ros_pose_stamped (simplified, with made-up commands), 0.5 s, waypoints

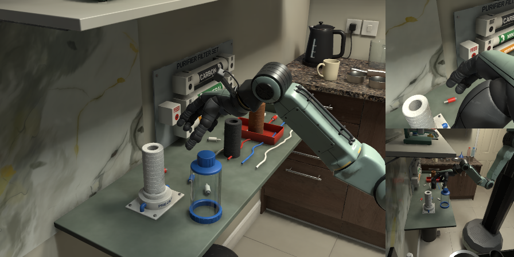R 680 -135 218, 61 20 -77, 31 -95 0, 96, tips 19 -3 149, 31 112 150, 8 112 150, -13 48 79. Camera 511 745 646, 16 -89 -42, -98 -17 0
pose: {position: {x: 0.6800, y: -0.1347, z: 0.2181}, orientation: {x: -0.928, y: -0.148, z: -0.338, w: 0.052}}
gripper: {position: 0.0958}
thumb: {thumb_x: 0.0195, thumb_y: -0.0026, thumb_z: 0.1489}
index: {index_x: 0.0309, index_y: 0.1122, index_z: 0.1503}
middle: {middle_x: 0.0081, middle_y: 0.1124, middle_z: 0.1504}
ring: {ring_x: -0.0133, ring_y: 0.0485, ring_z: 0.0790}

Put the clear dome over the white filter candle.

pose: {position: {x: 0.5826, y: -0.1143, z: 0.2149}, orientation: {x: -0.935, y: -0.102, z: -0.339, w: 0.038}}
gripper: {position: 0.1055}
thumb: {thumb_x: 0.0195, thumb_y: -0.0056, thumb_z: 0.1489}
index: {index_x: 0.0309, index_y: 0.1177, index_z: 0.1502}
middle: {middle_x: 0.0081, middle_y: 0.1182, middle_z: 0.1503}
ring: {ring_x: -0.0133, ring_y: 0.0486, ring_z: 0.0786}
